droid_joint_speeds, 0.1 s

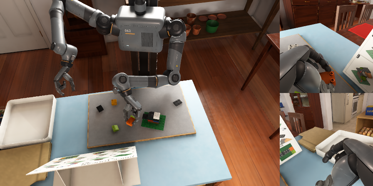R joints 64 127 -74 131 -121 31 -63, 500 -361 162, 53 42 -74, 62 -78 1, 27, tips 17 16 123, 26 76 124, 6 44 75, -13 40 67. L joints 43 8 -50 94 -11 -113 145, 611 6 96, 63 -20 -75, -17 -98 11, 13, tips 15 -26 123, 25 -67 124, 6 -44 64, -14 -42 57. Torso joints 560. Base. Camera 1116 147 1029, -59 -10 -80, -12 99 -3

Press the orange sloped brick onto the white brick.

[0.00, 0.00, 0.00, 0.00, 0.00, 0.00, 0.00, 0.72, 0.000, 0.000, 0.000, 0.000, 0.000, 0.000, 0.000, 0.000, 0.000, 0.000, 0.000, 0.000, -0.18, 0.41, 0.25, 0.74, 0.22, 0.19, -0.67, 1.00, 0.000, 0.000, 0.000, 0.000, 0.000, 0.000, 0.000, 0.000, 0.000, 0.000, 0.000, 0.000, 0.000, 0.000, 0.000, 0.00]
